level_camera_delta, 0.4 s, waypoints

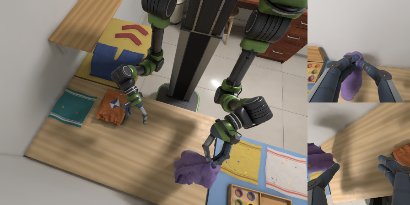R -80 783 260, 2 87 -50, -79 32 53, 92, tips 0 -55 145, 12 54 147, -12 54 147. L 217 600 38, -34 50 -80, -94 -11 33, 0, tips 0 6 146, 12 -7 147, -12 -5 147. Base. Camera 1081, 1 91 40, 100 -1 0

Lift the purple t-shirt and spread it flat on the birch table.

R501498498496497501507t500494500i500506500m500505500 L499499502t500476486i500519490m500519490 B500500500
